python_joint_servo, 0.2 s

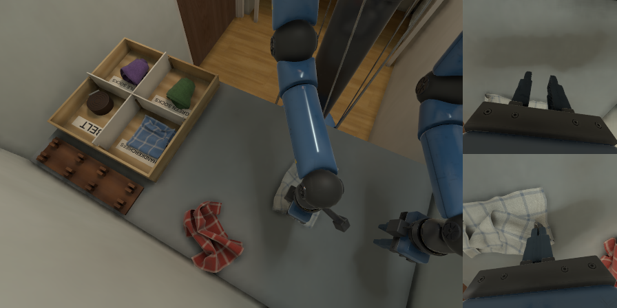R joints -36 28 59 0 -87 127, 497 89 64, 0 0 -100, 100 -1 0, 2. L joints 16 7 94 5 -102 -105, 460 308 91, 0 -9 -100, 100 0 0, 31. Torso joints 743. Base. Camera 664 9 731, -30 -22 -93, -50 86 -4
right.servo_j([-0.632, 0.485, 1.024, -0.001, -1.510, 2.208])
right.gripper.move(0.002)
left.servo_j([0.287, 0.114, 1.643, 0.086, -1.783, -1.836])
left.gripper.move(0.031)
torso.move(0.743)
base.move(0.000, 0.000, 0.000)

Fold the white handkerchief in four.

right.servo_j([-0.623, 0.455, 1.114, -0.001, -1.570, 2.112])
right.gripper.move(0.000)
